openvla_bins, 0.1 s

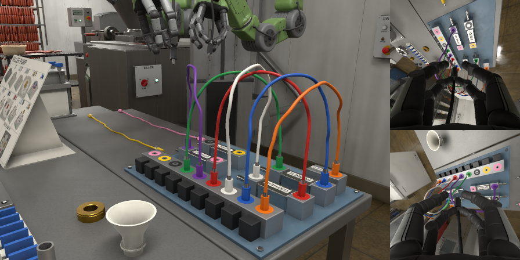R -64 -186 719, 33 94 -6, -29 16 94, 23, tips 18 -19 146, 18 20 146, -18 16 146, -18 -3 146. L 38 -234 902, -5 96 -27, 94 14 32, 23, tips 18 20 147, 18 -19 146, -18 -11 147, -18 8 146. Base. Camera 355, 0 -96 -29

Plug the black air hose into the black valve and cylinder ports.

128 128 128 128 128 128 47 128 128 128 128 128 128 128 128 128 128 128 128 128 128 128 128 128 128 47 128 128 128 128 128 128 128 128 128 128 128 128 128 128 128
